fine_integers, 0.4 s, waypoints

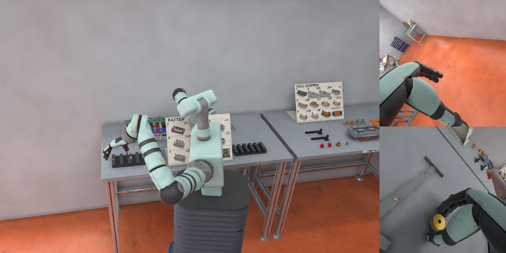R -101 -635 14, 0 1 -100, -98 -22 0, 38, tips 13 14 105, 20 65 106, 6 65 105. L 399 299 456, 0 0 -100, -100 0 0, 81, tips 13 10 103, 18 -89 104, 3 -90 105. Base. Camera 88 1380 1287, 2 -85 -52, -100 -4 4
-10073,-63501,1440,-24484,19587,51,3823,1258,1394,10506,1957,6475,10575,562,6477,10537,39915,29890,45604,-22157,22189,14,8060,1269,1032,10331,1784,-8904,10426,342,-8953,10525,0,0,0

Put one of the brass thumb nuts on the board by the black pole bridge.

-10070,-63503,1443,-24482,19587,49,2114,1265,2501,10513,1958,5388,10581,560,5656,10540,39939,29897,45596,-22164,22196,13,8060,1268,1032,10331,1784,-8904,10426,342,-8953,10525,6,-1,2
